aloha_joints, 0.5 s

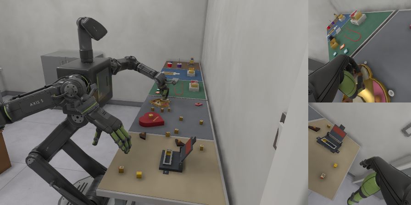R joints 98 116 -74 135 91 -74 20, 288 -422 203, 0 -1 -100, 100 -1 0, 96, tips 15 -12 123, 21 106 124, 4 106 125, -13 107 122, -28 104 102. L joints 55 82 -70 115 45 -93 114, 384 487 22, 1 0 -100, -22 -98 0, 2, tips 18 -34 106, 18 -58 108, 7 -45 63, -10 -43 56, -22 -41 51. Torso joints 352. Base. Camera 513 -1000 611, -13 92 -38, 99 15 3
[0.967, 1.430, -1.230, 2.007, 0.789, -1.617, 1.983, 0.03, 0.018, -0.034, 0.106, 0.018, -0.058, 0.108, 0.007, -0.045, 0.063, -0.010, -0.043, 0.056, -0.022, -0.041, 0.051, 1.705, 2.026, -1.285, 2.348, 1.592, -1.294, 0.356, 1.00, 0.015, -0.012, 0.123, 0.021, 0.106, 0.124, 0.004, 0.106, 0.125, -0.013, 0.107, 0.122, -0.028, 0.104, 0.102, 0.352, 0.000, 0.000, 0.000]

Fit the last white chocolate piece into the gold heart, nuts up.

[0.967, 1.420, -1.260, 1.980, 0.774, -1.586, 1.990, 0.00, 0.018, -0.038, 0.103, 0.020, -0.052, 0.105, 0.007, -0.045, 0.063, -0.010, -0.043, 0.056, -0.021, -0.041, 0.052, 1.705, 2.026, -1.286, 2.348, 1.591, -1.293, 0.356, 1.00, 0.015, -0.012, 0.123, 0.021, 0.106, 0.124, 0.004, 0.106, 0.125, -0.013, 0.107, 0.122, -0.028, 0.104, 0.102, 0.352, 0.000, 0.000, 0.000]
